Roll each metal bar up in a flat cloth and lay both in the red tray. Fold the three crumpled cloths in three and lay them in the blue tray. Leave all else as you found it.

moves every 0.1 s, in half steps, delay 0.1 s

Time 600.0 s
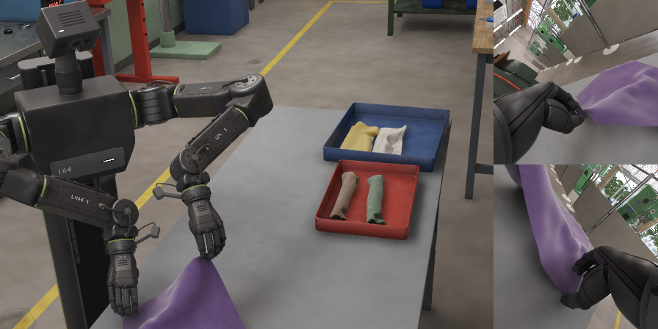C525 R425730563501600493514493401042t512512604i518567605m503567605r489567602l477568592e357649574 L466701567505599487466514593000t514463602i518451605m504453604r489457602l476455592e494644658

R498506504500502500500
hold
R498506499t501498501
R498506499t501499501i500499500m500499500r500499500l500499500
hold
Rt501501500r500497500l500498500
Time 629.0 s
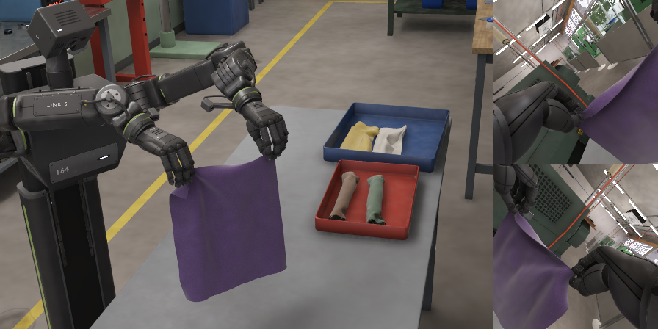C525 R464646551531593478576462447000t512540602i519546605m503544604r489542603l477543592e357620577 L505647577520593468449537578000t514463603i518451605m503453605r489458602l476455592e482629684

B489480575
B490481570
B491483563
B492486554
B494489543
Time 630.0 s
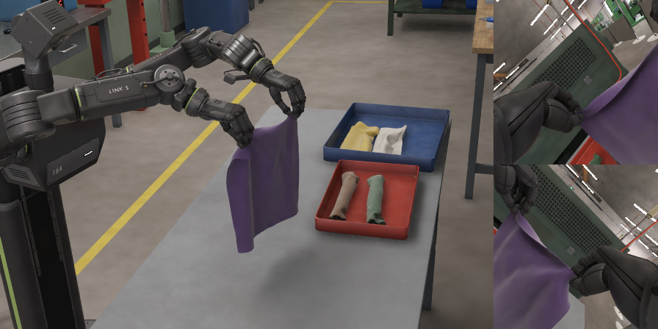C525 R490646591536593491590462477000t512540602i519546605m503544604r489542603l477543592e381621577 L519647630530593478425537555000t514462603i518451605m503453605r489458602l476455592e460629722

hold
hold
hold
hold
R512504481 L508504486498498499500
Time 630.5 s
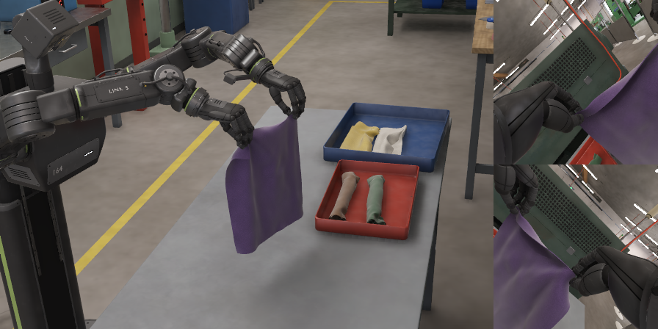C525 R490646591537593491590462477000t512540602i519546605m503544604r489542603l477543592e381620577 L519647630530593478425537555000t514462603i518451605m503453605r489458602l476455592e460629722

R527508464499498497500 L517508470499496497500
R537514450500496496500 L525512458499494497500
R538518447500496496500 L525514456498494495500
R532518451500496496500 L522516459498494495500
R528516455498496495500 L518516464498494495500
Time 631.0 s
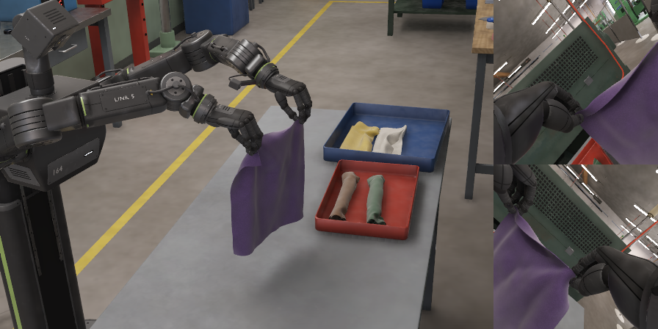C525 R496648585538592491590461478000t512540602i519546605m503544604r489542603l477543592e384625577 L523649624531592478424538553000t514462603i518451605m503453605r489458602l476455592e460630715

R523518462498496495500 L514518469497494497500
R520520465498496495500 L512520472497494497500
R517522470498496495500 L508522475497494497500
R513522475498496495500 L507522479498494495500
R508524482498496495500 L503522484496494494500
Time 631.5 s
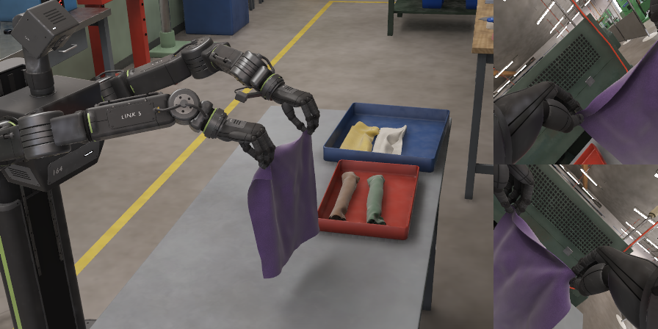C525 R501652576541591492589459482000t512540602i519546605m503544604r489542603l477543592e388631577 L526653618535591478423541549000t514462603i518451605m503453605r489458602l476455592e461632707

R502524486500496496500 L500522489496494494500
R497526492e502512494 L496524494
R493526495 L493526497500498500500
R490528498500500500500 L490530498e501506494
R487530501 L487530501
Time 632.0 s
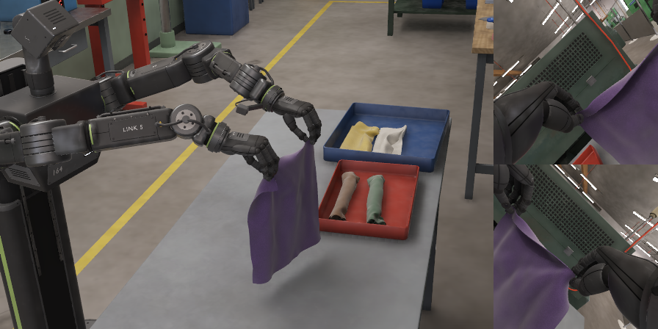C525 R503658573543590492589456484000t512540602i519546605m503544604r489542603l477543592e388634575 L527658615538590478423544546000t514462603i518451605m503453605r489458602l476455592e461635705

R484534502501500503500 L486532503501500503500
R482534505 L482534505
R482536507500500504500 L482536507503500503500
R478538510501500507500 L478538510504500506500
R473538512500500509500 L475538513504500506500
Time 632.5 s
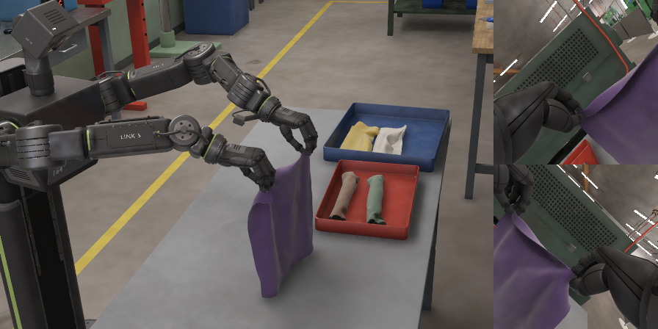C525 R500664574542591493589458484000t512540602i519546605m503544604r489542603l477543592e386636572 L524665615537591478422542546000t514462603i518451605m503453605r489458602l476455592e462636707

R469540517500500509500 L469540515505500509500
R463542521500500509500 L463542519
R459544524503500508500e480498485 L460544522505500509500
R456546527503500508500 L456546527505500509500
R452546530502500510500 L452548530505500509500
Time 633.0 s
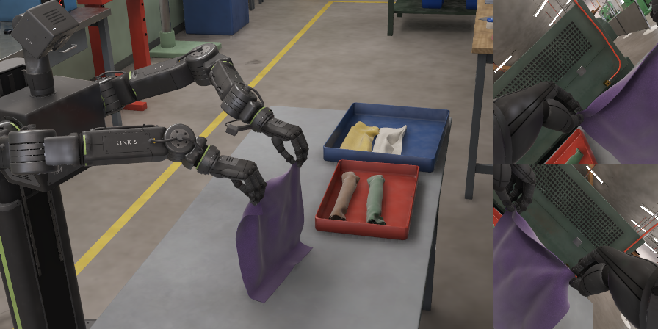C525 R494673577536593493591463483000t512540602i519546605m503544604r489542603l477543592e382636569 L519674618532593481420537547000t514462603i518451605m503453605r489458602l476455592e463638711

R449550532502500510500 L449550532505500509500e503504529
R449548532502500510500 L451548533e503508528
R461534525 L462532523504500506500
R477518514 L478518515
hold
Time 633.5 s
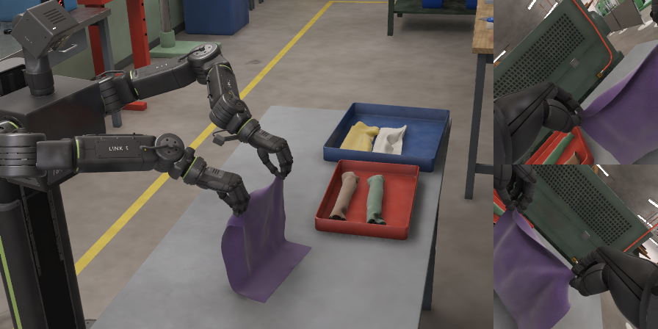C525 R485683582531595494593468483000t512540602i519546605m503544604r489542603l477543592e378637566 L509684624528595484418532548000t514462603i518451605m503453605r489458602l476455592e464639717

hold
hold
L497498501
hold
hold
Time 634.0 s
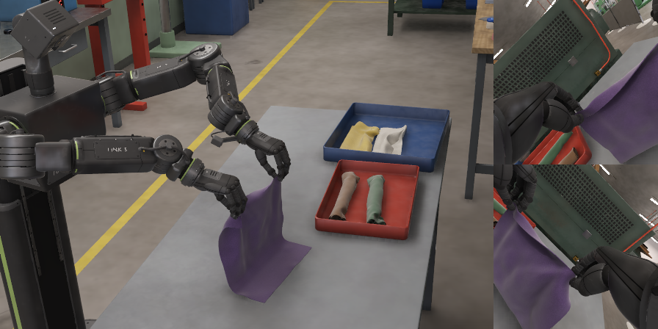C525 R484684583530595495594469483000t512540602i519546605m503544604r489542603l477543592e378637565 L508685625526595484418531548000t514462603i518451605m503453605r489458602l476455592e464639718

hold
L499498502
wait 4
R483516510501500503500 L483514510502500501500
R469532517499502506500 L468532519503500503500
R458544526500502509500 L457544525504500506500
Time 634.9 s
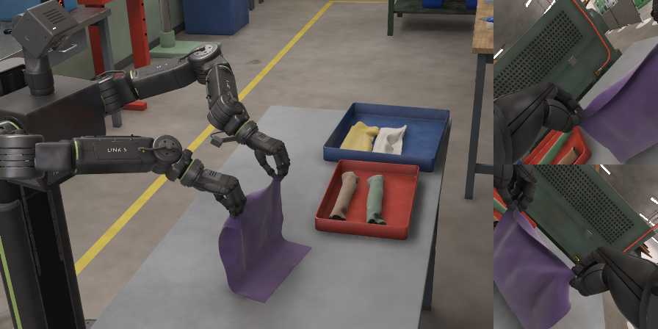C525 R483685584530595495594470483000t512540602i519546605m503544604r489542603l477543592e377637565 L507686626526595485418530548000t514462603i518451605m503453605r489458602l476455592e464640718

R456548527502502510500 L456548527505500509500
R453548528502502510500 L454548526505500509500
R453548528502502510500e492510492 L453548528505500509500e503512514
R453548528502502510500 L453548528505500509500e501508513
R452546530502502510500 L453546528505500509500
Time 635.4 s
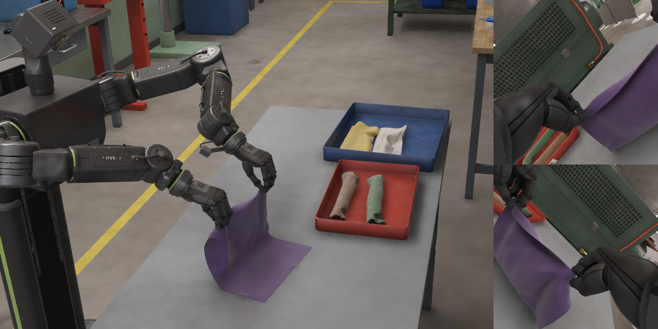C525 R474695589524597495595476481000t512540602i519546605m503544604r489542603l477543592e375640563 L498696631521597488416524549000t514462603i518451605m503453605r489458602l476455592e464643722

R452544530502502510500 L453544528505500509500
R453544528502502510500 L453544528507500509500
R453544528502504510500 L453544528507500509500
R453542528502504510500 L453542528505500509500
R453542528502504510500e501510498 L453542528505500509500
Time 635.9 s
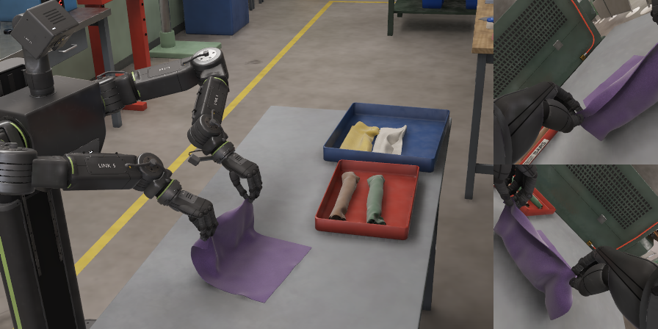C525 R464704595517598496596482478000t512540602i519546605m503544604r489542603l477543592e374642561 L489705636515598491415517550000t513462603i518451605m503453605r489458602l476455592e465645725

R453540528502504510500 L453540528505500509500
R453540528502504510500 L453540528505500509500
R453540528502506510500 L453540528505500509500e502512512
R453538528502506510500 L453538528505500509500e501512507
R452538530502506510500 L453538528505500509500e501514507
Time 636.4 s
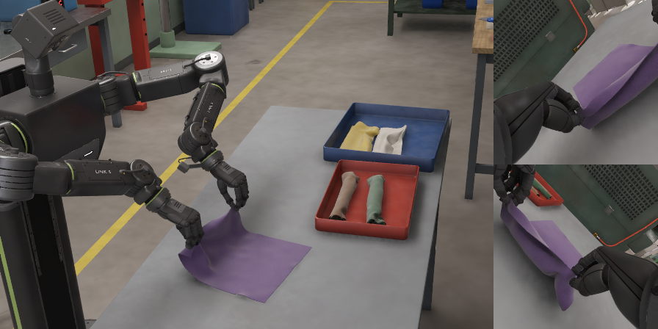C525 R455713600511599497596489475000t512540602i519546605m503544604r489542603l477543592e373645560 L479714642510599494414511550000t513462603i518451605m503453605r489458602l476455592e465649728

R452538530502504510500 L451538527505500509500e501514507
R452538530503504508500 L451536527504500506500e501516507
R453536528503504508500 L453536528504500506500e500518504
R451534527503506508500 L452534530506500507500e501516507
R451534529502506510500 L452534530505500509500e500516504
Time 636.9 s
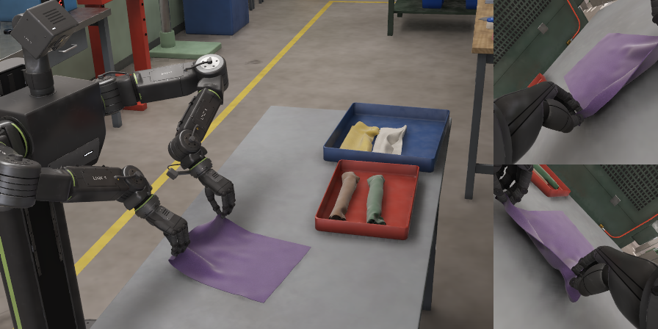C525 R445721606505600499596495471000t512540602i519546605m503544604r489542603l477543592e374649560 L470722648505600497414505550000t513462603i518451605m503453605r489458602l476455592e465652730

R455530528502506510500 L454530526505500509500
R467522521 L466522518
L480512511
hold
hold
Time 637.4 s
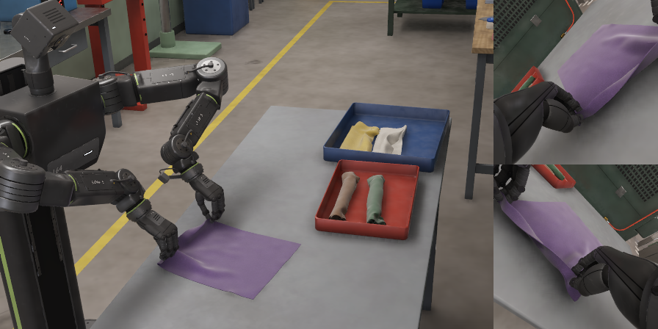C525 R438726610500600500595500468000t512540602i519546605m503544604r489542603l477543592e375651560 L463727652500600500414500550000t513462603i518451605m503453605r489458602l476455592e465654731

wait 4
R500500500
hold
hold
hold
R495498502 L495500502
R492498503t502505498i498493498m501500500r500502500l499502500 L492500503t501493497i499508497m500502498r500498500l500499500
R489498504t501495501i499500500m500504501r500507500l500503499 L491498505t500503500i499502499m500498499r500494500l500494500
